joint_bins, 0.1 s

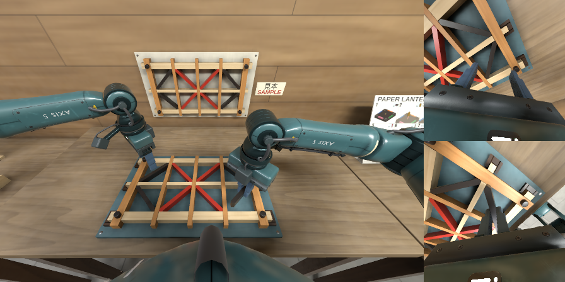R joints 82 37 -81 124 -90 95 131, 334 -93 72, -4 4 -100, -69 -72 0, 11. L joints 100 51 -98 110 -84 88 13, 433 214 93, 0 0 -100, 71 71 0, 70. Torso joints 322. Base. Head 0 40. Camera 114 0 440, 77 0 -64, 0 -100 0

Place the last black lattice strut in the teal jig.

128 128 128 128 127 128 128 1 129 139 127 126 128 130 115 161 129 128 128 128 128 128
